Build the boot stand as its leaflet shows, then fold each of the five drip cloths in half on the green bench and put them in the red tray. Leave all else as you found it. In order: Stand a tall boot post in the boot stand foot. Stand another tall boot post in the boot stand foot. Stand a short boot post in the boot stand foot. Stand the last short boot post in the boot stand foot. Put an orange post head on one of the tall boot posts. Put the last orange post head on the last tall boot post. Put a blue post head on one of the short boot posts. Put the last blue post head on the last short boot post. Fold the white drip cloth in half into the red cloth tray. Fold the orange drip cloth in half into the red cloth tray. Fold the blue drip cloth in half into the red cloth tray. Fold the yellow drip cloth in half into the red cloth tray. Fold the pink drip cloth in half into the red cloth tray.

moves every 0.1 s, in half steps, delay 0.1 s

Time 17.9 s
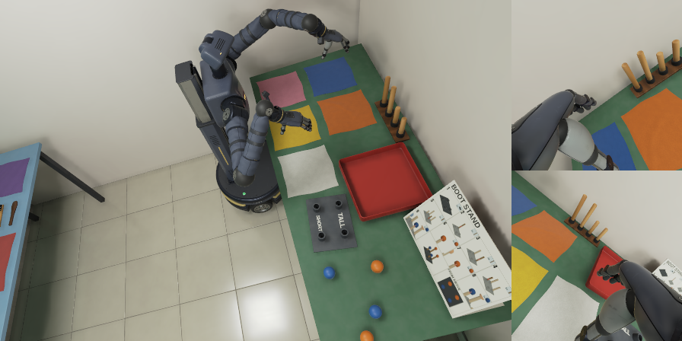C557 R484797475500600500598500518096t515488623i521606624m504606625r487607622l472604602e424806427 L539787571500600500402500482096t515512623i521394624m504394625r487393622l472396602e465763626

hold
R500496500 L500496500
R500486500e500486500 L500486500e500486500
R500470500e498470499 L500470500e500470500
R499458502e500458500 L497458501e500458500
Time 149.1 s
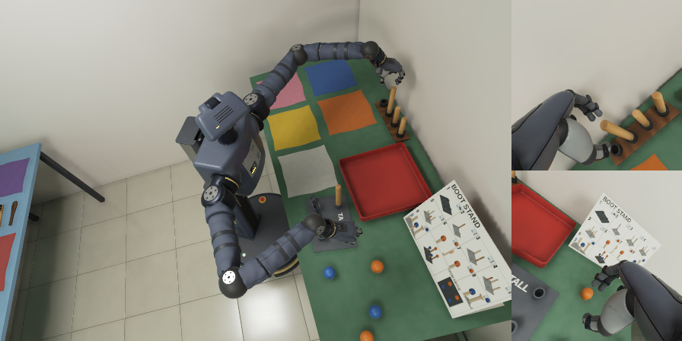C557 R520807351500600500599500513045t515517624i524577625m506577625r490540566l479539560e429758305 L597806531499600500400499496044t515483624i524423625m506424625r490460566l479461560e496766555

R497502441500466500500 L523514507
R498502442500464500500 L514512503
R498500444500466500500 L506506500
R497502445500468500500e496508499
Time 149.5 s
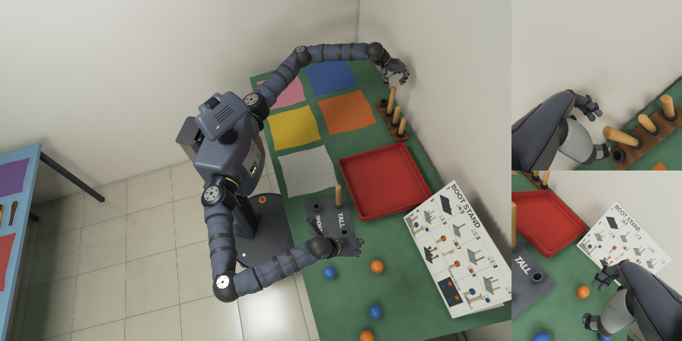C557 R520807339500600500592500538045t515517624i524577625m506577625r490540566l479539560e423762303 L601809532500600500400500495044t515483624i524423625m506424625r490460566l479461560e500767552

R499500452500472500500e500502500
R500500461498476499500
R500502472498482499500
R498502482500488500500
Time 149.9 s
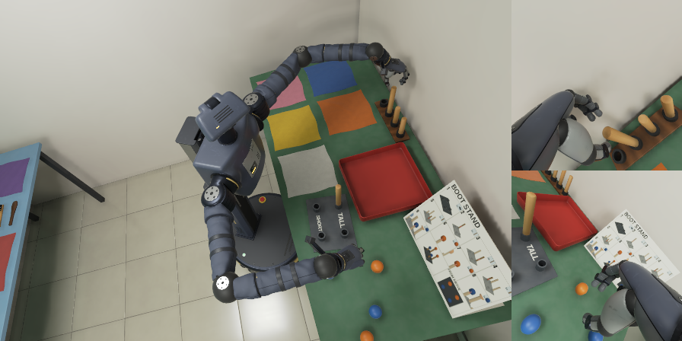C557 R520807329500600500583500555045t515517624i524577625m506577625r490540566l479539560e423763302 L602809532500600500400500495044t515483624i524423625m506424625r490460566l479461560e500767552

R499500491500494500500
hold
hold
hold
L500506500
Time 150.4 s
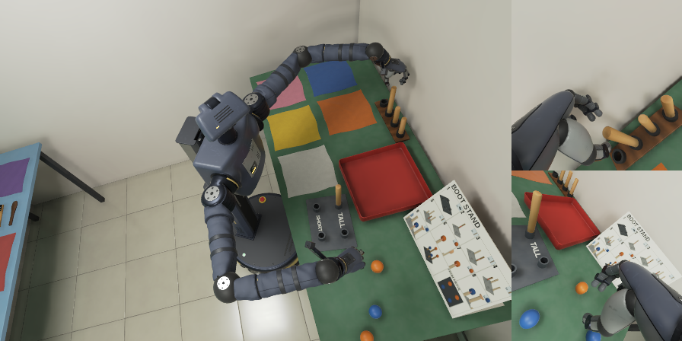C557 R520808328500600500581500558045t515517624i524577625m506577625r490540566l479539560e423764302 L602809532500600500400500495044t515483624i524423625m506424625r490460566l479461560e500767552

L502514501
L500524500
L500532500
L499540502
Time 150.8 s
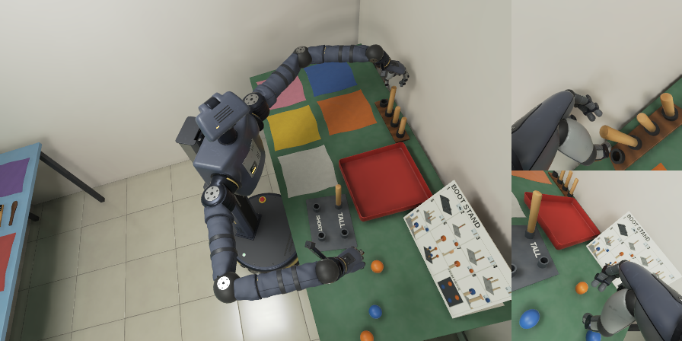C557 R520808328500600500581500558045t515517624i524577625m506577625r490540566l479539560e423764302 L602813532500600500400500495044t515483624i524423625m506424625r490460566l479461560e500767552

L499546502
L500550500
L501552498
L501552498
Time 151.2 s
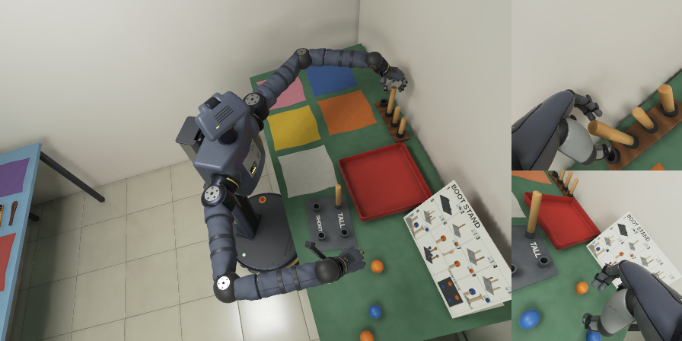C557 R520808328500600500581500558045t515517624i524577625m506577625r490540566l479539560e423764302 L602823532500600500400500495044t515483624i524423625m506424625r490460566l479461560e500770552

L500550500
L499544502
L501534503
L502524501
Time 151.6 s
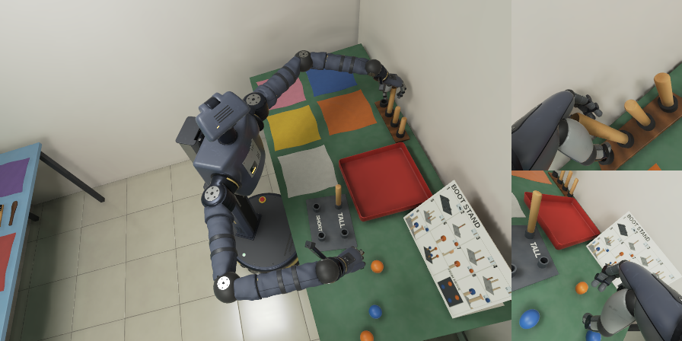C557 R520808328500600500581500558045t515517624i524577625m506577625r490540566l479539560e423764302 L602833532500600500400500495044t515483624i524423625m506424625r490460566l479461560e500773551

L500518500
hold
L500502500
hold
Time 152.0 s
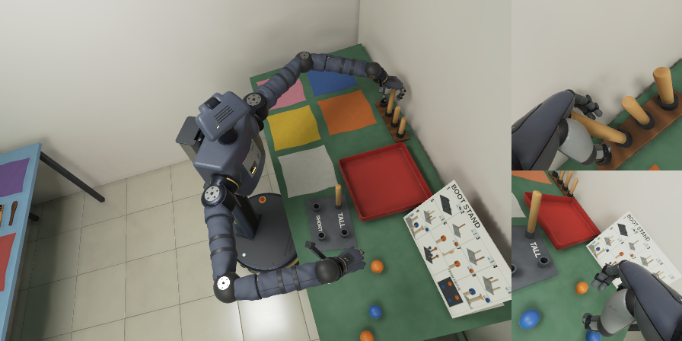C557 R520808328500600500581500558045t515517624i524577625m506577625r490540566l479539560e423764302 L602836532500600500400500495044t515483624i524423625m506424625r490460566l479461560e501774551

hold
Lt500495500i500505500m500504500
hold
Lt500495500i500505500m500504500
Lt500496500i500505500m500504500
Lt500496500i500505500m500504500
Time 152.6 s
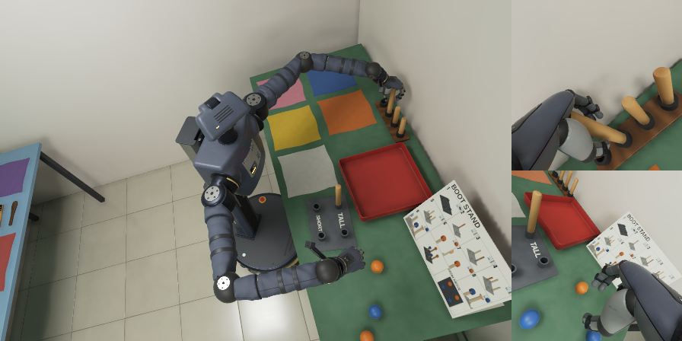C557 R520808328500600500581500558045t515517624i524577625m506577625r490540566l479539560e423764302 L602836532500600500400500495035t515478624i524429625m506428625r490460566l479461560e501774551

Lt500496500i500505500m500504500
Lt500496500i500505500m500504500
Lt500496500i500505500m500504500
Lt499495500i500505500m500504500
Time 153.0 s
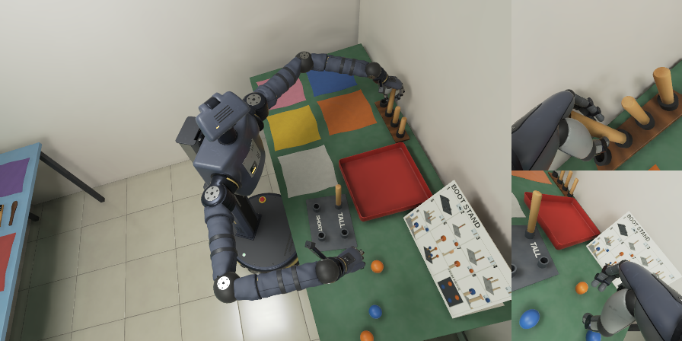C557 R520808328500600500581500558045t515517624i524577625m506577625r490540566l479539560e423764302 L602836532500600500400500495026t516474625i524434625m506432625r490460566l479461560e501774551

Lt499500500i500505500m500504500
Li500505500m500504501
Li500503500m500504500
Li499500500m500505500
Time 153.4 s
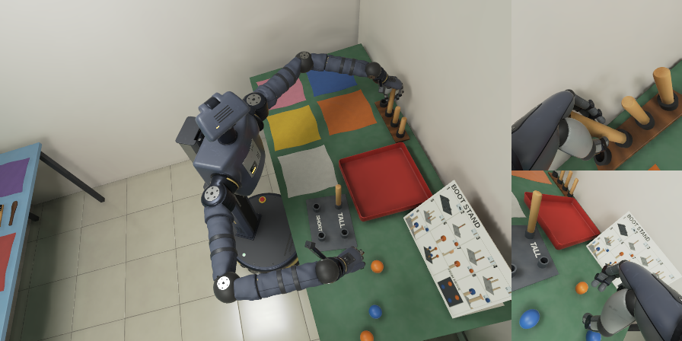C557 R520808328500600500581500558045t515517624i524577625m506577625r490540566l479539560e423764302 L602836532500600500400500495020t515474625i524440626m506437626r490460566l479461560e501774551

Lm500506500
Lt501494499i499503499m500501499l500500499
Lt501487497i499506498m500503498r500500498l500500498
Lt502480494i499509497m499505496r500500497l501500497
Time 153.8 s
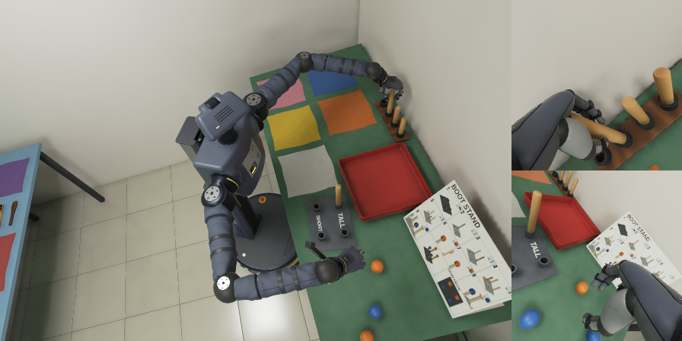C557 R520808328500600500581500558045t515517624i524577625m506577625r490540566l479539560e423764302 L602836532500600500400500495019t515474625i523441625m506440626r490460566l478461560e501774551

Lt501481494i499509497m499508496
Lt501487497i499507498m500506498r500500497l501499497
Lm500506498r500500497
Ll500500498
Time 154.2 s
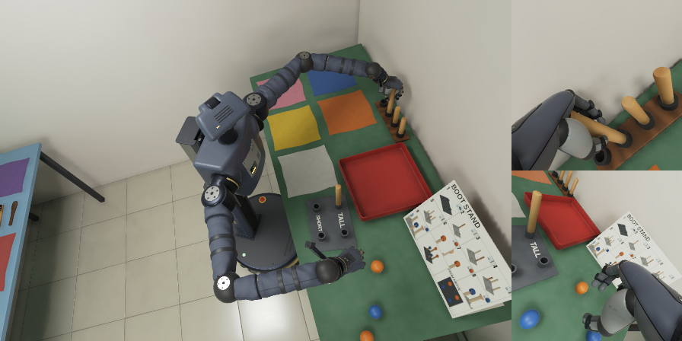C557 R520808328500600500581500558045t515517624i524577625m506577625r490540566l479539560e423764302 L602836532500600500400500495016t515471624i524441625m506439625r490460563l479460556e501774551

Lr500500497l500500498
hold
L498494499r500500497l500499498
L498486499
L500472500r500499498l500499498e499484502
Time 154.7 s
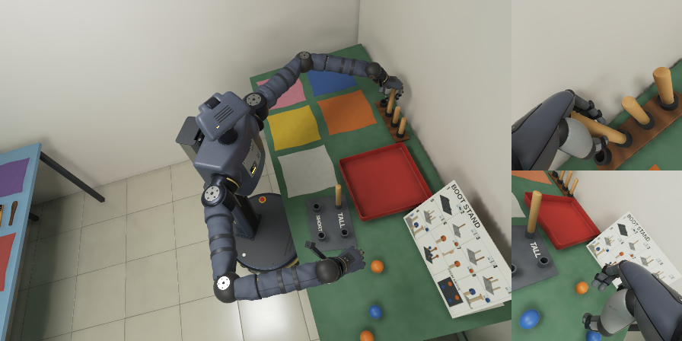C557 R520808328500600500581500558045t515517624i524577625m506577625r490540566l479539560e423764302 L602836532500600500400500495016t515472624i524441625m506439625r490460559l479460554e501774551

L500460500
L499448497i499508497r500499498l500499498
L497440497t501485496m500507497r499499499
L493434485502502501500t501484495i498509497m500508496
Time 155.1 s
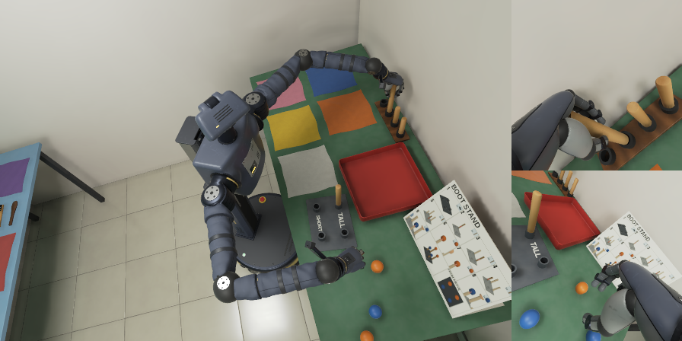C557 R520808328500600500581500558045t515517624i524577625m506577625r490540566l479539560e423763302 L602828532500600500400500495016t515472624i524441625m506439625r490459557l478459552e500771551

L484436462502506501500t501483495r499498499
L473450436500512500500
L465472416500514500500i498509497
L462490409500516500500
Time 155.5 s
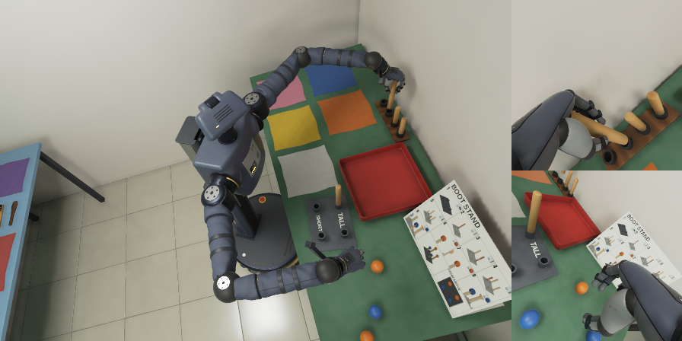C557 R520808328500600500581500558045t515517624i524577625m506577625r490540566l479539560e423763302 L600817526500600501400500498016t515471624i524441625m506440625r490458556l478458551e499768553

L461496406499516502500
L461498406499516502500
L461496406499516502500
L461496406500518500500e514492486
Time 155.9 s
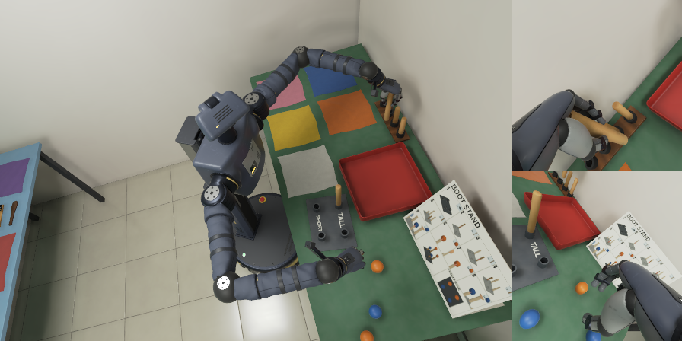C557 R520808328500600500581500558045t515517624i524577625m506577625r490540566l479539560e423763302 L590814504500600501401500511016t515471624i524441625m506440625r490457556l478458551e499768552

L461496404500518500500e517490483
L461496406497516501500e521490478
L461496406497516501500
L461496406500516500500
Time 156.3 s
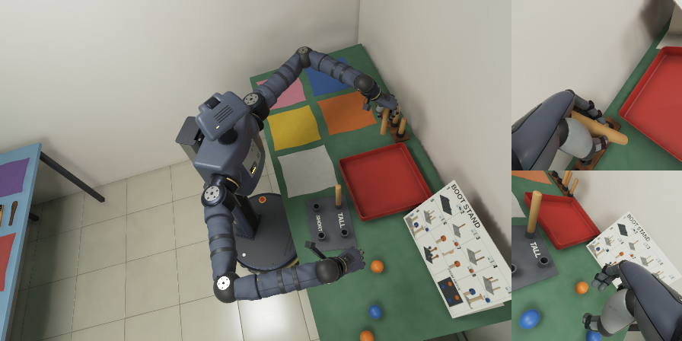C557 R520808328500600500581500558045t515517624i524577625m506577625r490540566l479539560e423764302 L583814486500600501402500522016t515471624i524441625m506440625r490457556l478458551e503766549

L461496406500516500500
L461496406500516500500
L461496406499516502500
L461496406499516502500
